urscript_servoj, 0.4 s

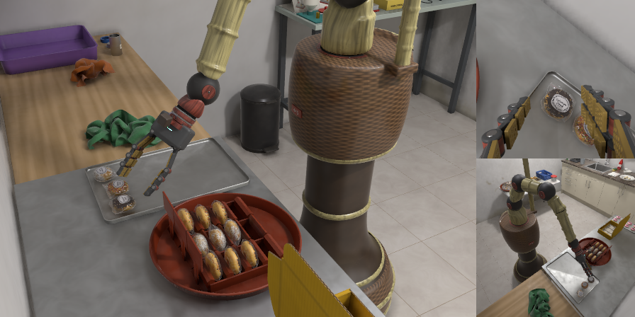R joints -17 31 47 74 22 -18 132, 781 201 85, 70 10 -70, 50 -77 40, 70. Torso joints 342. Base. Camera 981 1226 778, -36 -77 -53, -90 43 -1
servoj([-0.3025, 0.5479, 0.8185, 1.2842, 0.3785, -0.3215, 2.3056])
rq_move(120)
set_torso([0.342])
set_base([0.000, 0.000, 0.0000])

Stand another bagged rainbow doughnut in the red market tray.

servoj([-0.2922, 0.5783, 0.8516, 1.2035, 0.4954, -0.3328, 2.5936])
set_base([0.000, 0.000, -0.0001])
